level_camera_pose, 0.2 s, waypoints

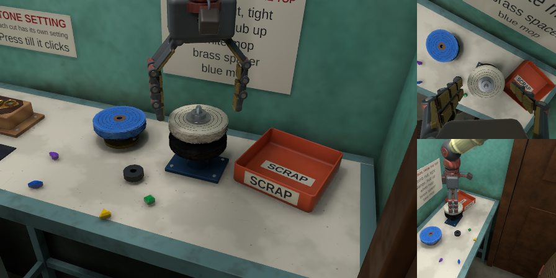R -5 304 548, 0 100 1, 98 -1 18, 115. Camera 424, 2 55 83, 100 -3 0
R499576387500600501598499518115

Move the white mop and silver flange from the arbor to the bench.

R499577387500600501598499518115
